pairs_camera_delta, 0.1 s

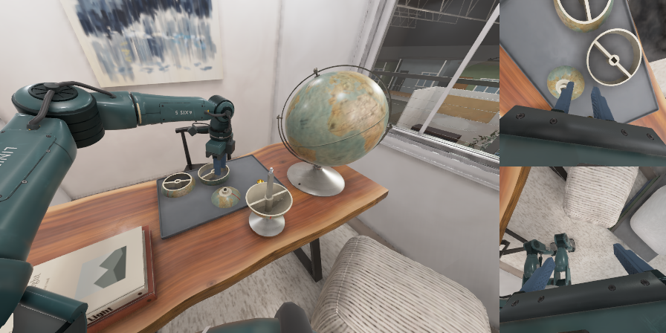R 414 111 173, 0 82 57, 98 12 -17, 110. L -104 6 587, -11 80 60, 27 -55 79, 34. Base. Head 12 35. Camera 1201, 0 -82 -57

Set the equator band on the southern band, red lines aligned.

L: position x=-13 y=-6 z=+27 rotation rx=-0.3 ry=-15.9 rz=-14.8 | base forward=+0 left=+0 turn_left=+0.0
